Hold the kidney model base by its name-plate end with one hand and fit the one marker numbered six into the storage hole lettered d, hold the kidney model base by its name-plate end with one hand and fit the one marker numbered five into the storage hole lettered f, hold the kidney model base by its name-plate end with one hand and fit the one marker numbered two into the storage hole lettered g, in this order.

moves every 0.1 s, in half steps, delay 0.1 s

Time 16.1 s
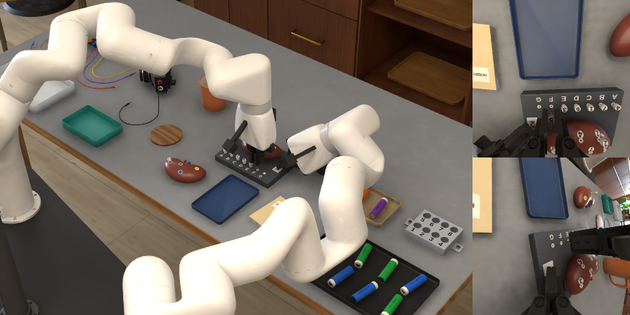C540 R518829627431568525455433560000e520774514 L502823627500600500427500568008e399734613

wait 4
L502506502
L504510502
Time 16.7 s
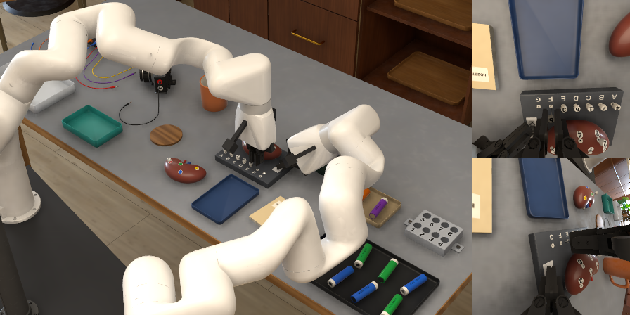C540 R518829627431568525455433560000e520774514 L502823627500600500427500568008e399734613

L502514502
L502510500
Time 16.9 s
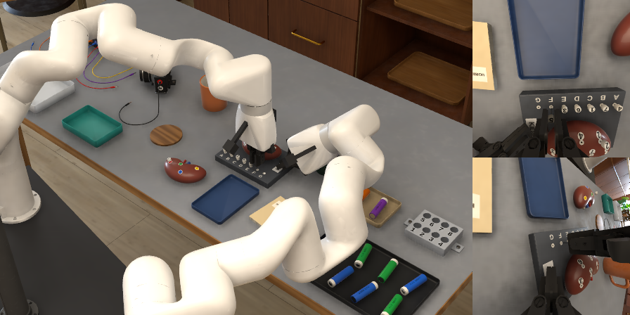C540 R518829627431568525455434560000e520774514 L502824627500600500427500568008e399735613

L500508502
L500510500
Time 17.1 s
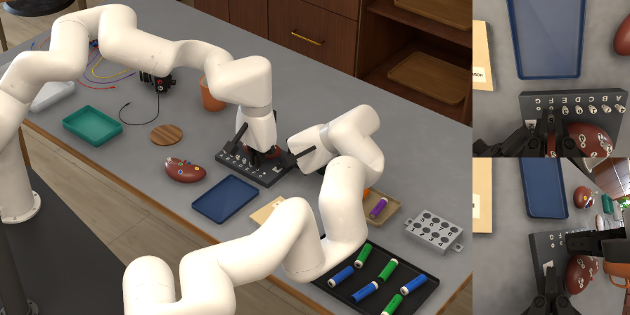C540 R518829627431568525455434560000e520774514 L502825627500600500427500568008e400735613

hold
hold
